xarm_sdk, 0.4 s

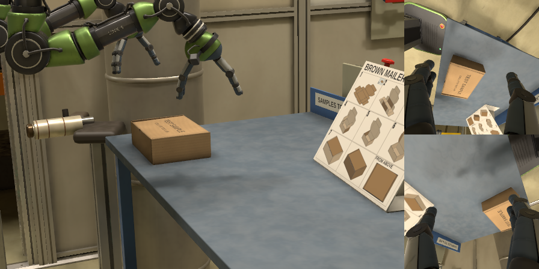R 455 -300 226, 17 17 -97, -82 57 -4, 126, tips 0 -75 145, 12 74 147, -12 74 147. L 426 211 232, 10 -16 -98, 97 24 6, 126, tips 0 75 146, 12 -74 146, -12 -74 147. Base. Camera -191 -1828 536, 37 90 -25, 92 -39 -4
right.set_servo_cartesian([454.9, -299.6, 226.1, -177.6, 13.6, -124.6])
right.set_gripper_position(850)
right.move_thumb(0.0, -75.1, 145.3)
right.move_index(11.5, 74.0, 146.7)
right.move_middle(-11.5, 74.0, 146.9)
left.set_servo_cartesian([425.8, 210.6, 231.9, 176.5, 10.2, 103.2])
left.set_gripper_position(850)
left.move_thumb(0.0, 75.0, 145.7)
left.move_index(11.5, -74.1, 146.3)
left.move_middle(-11.5, -74.1, 146.5)
base.move(0.0, 0.0, 0.0)

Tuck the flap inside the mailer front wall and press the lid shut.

finish()
